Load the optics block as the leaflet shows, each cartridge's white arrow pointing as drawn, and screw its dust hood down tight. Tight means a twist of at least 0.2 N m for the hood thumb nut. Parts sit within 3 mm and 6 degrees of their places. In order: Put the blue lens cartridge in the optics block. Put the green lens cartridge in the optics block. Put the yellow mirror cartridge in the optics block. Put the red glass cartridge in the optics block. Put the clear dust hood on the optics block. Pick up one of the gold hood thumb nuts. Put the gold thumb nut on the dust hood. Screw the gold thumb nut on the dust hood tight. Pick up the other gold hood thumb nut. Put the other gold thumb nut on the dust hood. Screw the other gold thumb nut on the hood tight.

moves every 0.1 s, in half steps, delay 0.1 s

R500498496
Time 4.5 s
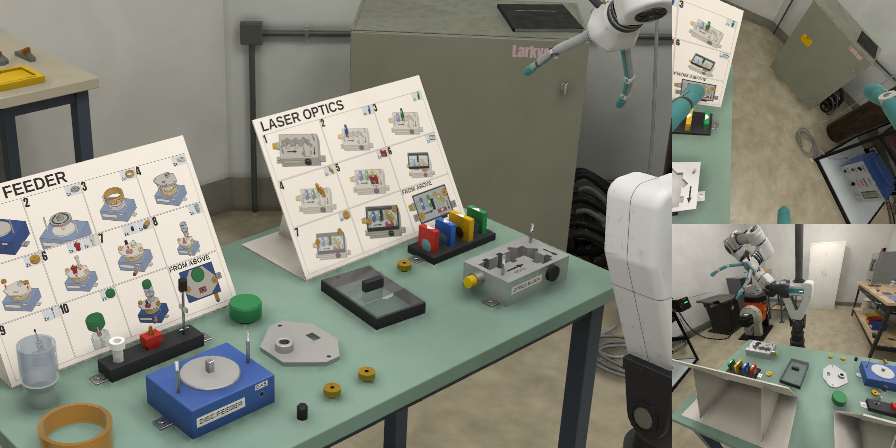C524 R609632718490560579597489521175t500404700i583548700m417548700e702575679

R499496498493496508500t500506500i495497500m505497500
R497494504483492523500t500512500i490494500m510494500
R495490512467484544500t500511500i490494500m510494500
R496490521453476563500t500511500i491495500m509495500
R494490526441470579500t500511500i490495500m510495500
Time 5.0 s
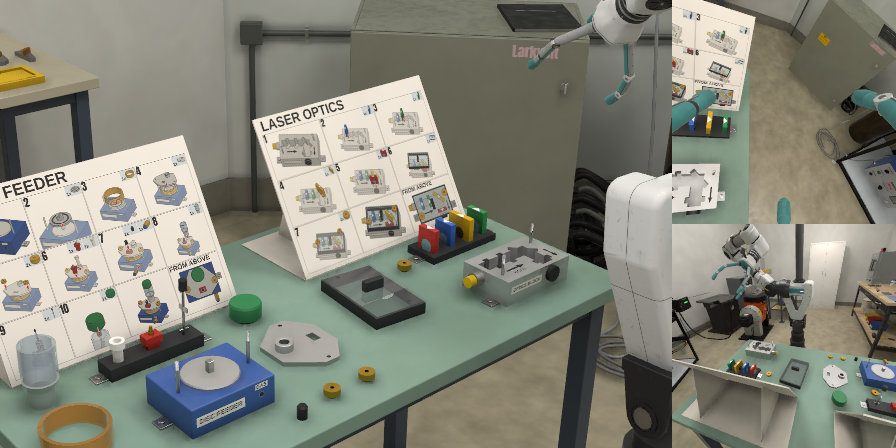C524 R607632719473568568596511528150t500419700i571541700m429541700e714589685

R491492530437466588500t500511500i491495500m509495500
R488494532434466592500t500511500i491495500m509495500
R484498532433468594500t500511500i491494500m509494500
R477500533432470595500t500511500i491494500m509494500
R473502533432472595500t500511500i490494500m510494500
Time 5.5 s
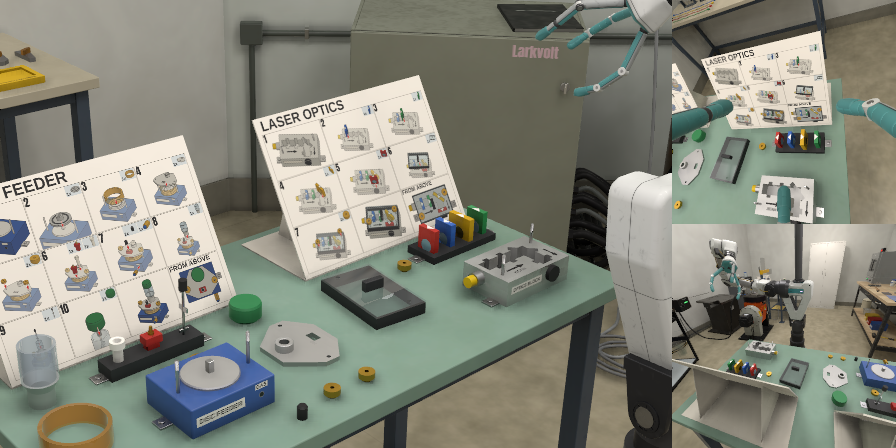C524 R602631723421556525561575525113t500438700i555531700m445531700e732639694

R464504534430474596500t500511500i490495500m510495500e517684470
R456506536429476594500t500511500i490495500m510495500e506658469
R445506537428482588500t500512500i490494500m510494500e492624482
R437508539427488579500t500512500i490494500m510494500e474608498
R423510538423494568500t500512500i490494500m510494500
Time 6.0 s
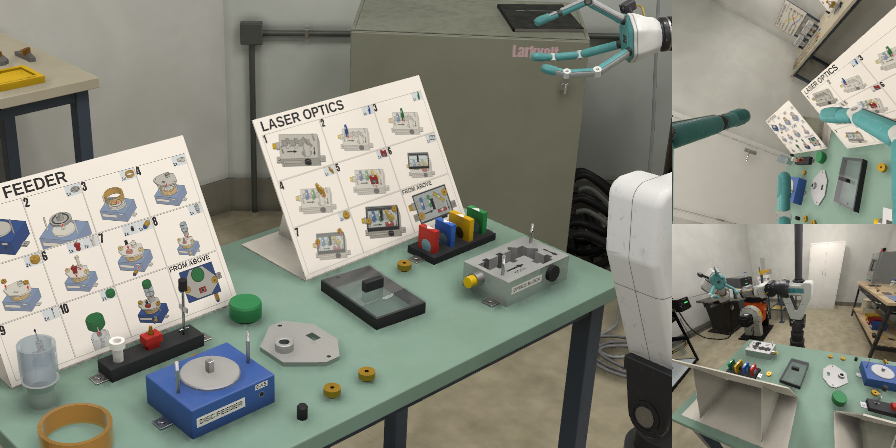C524 R592628727400506495507599490078t500456700i540523700m460523700e733663691

R400510535413500553500t500512500i489494500m511494500
R377512530402502538500t500513500i489494500m511494500
R363518521392508524500t500506500i489494500m511494500
R367524512391510510500t500506500i495497500m505497500
R405520502419510502500t500502500
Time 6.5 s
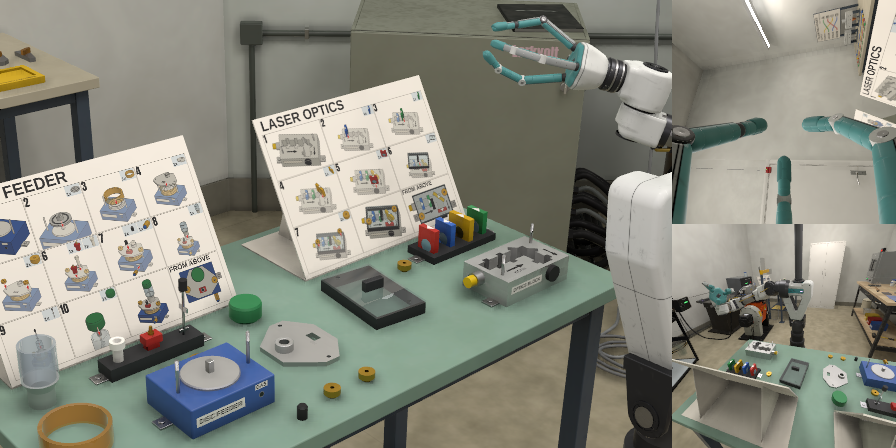C524 R571629735404474505477570432040t500473700i523513700m477513700e720681698

R448510497t500508498i493496498m507496498
R482502496481504499500t500501500i498499500m502499500
hold
hold
Rt500499500
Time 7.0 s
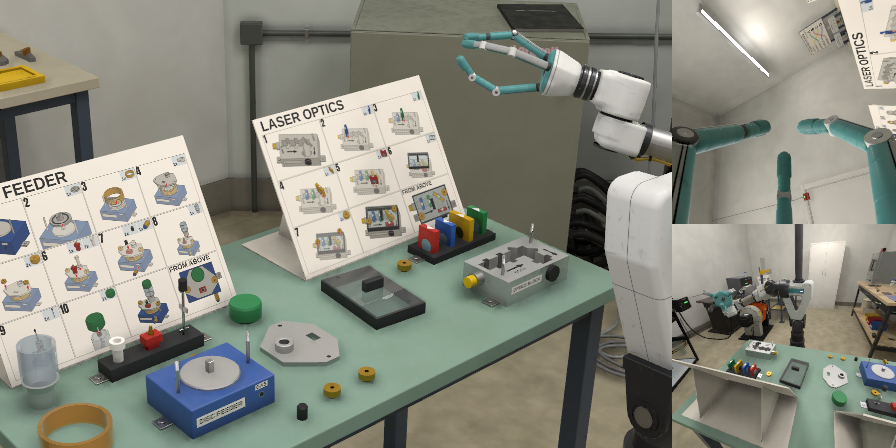C524 R562632736404476516474548416034t500477700i520512700m480512700e712683703

R485508494483506494500
R461528492451516482500e490456526
R445552487426526466500e466444546
R443576479415534451500e442438560
R451596474414534436500e417438569
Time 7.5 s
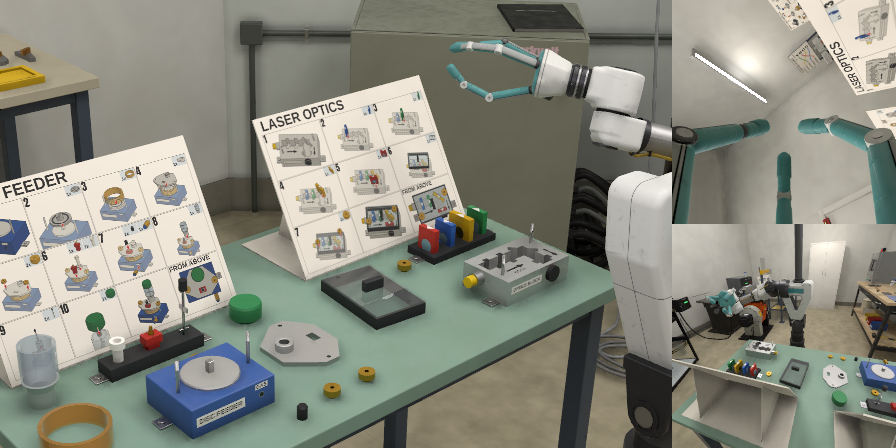C524 R555639737405496531469523408034t500477700i520512700m480512700e707677709

R464608472415534426500e392432574
R474614473418532418500
R480620477421532411500
R484622479425532407500
R486624483429534405500e330422544
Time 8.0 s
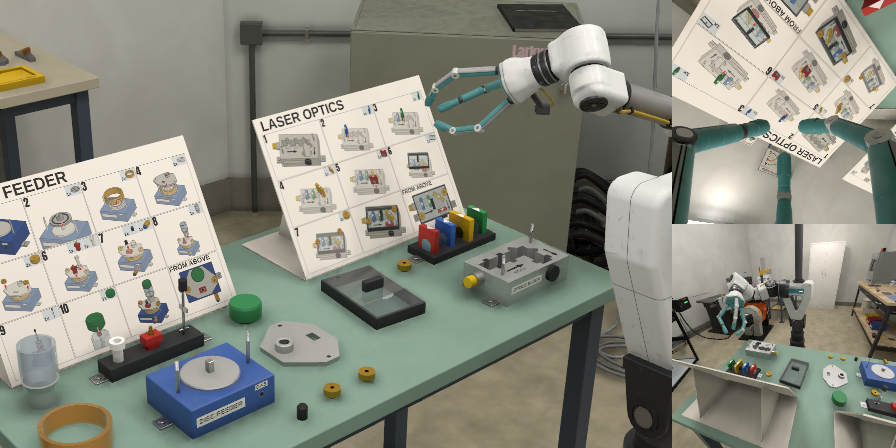C524 R551667734429562534451491413034t500477700i520512700m480512700e680665723

R487622484432534403500
R489620488438536404500e331428514
R490610490444532412500e352424502
R493588492456528429500e382428494
R497560495470520450500e420444492
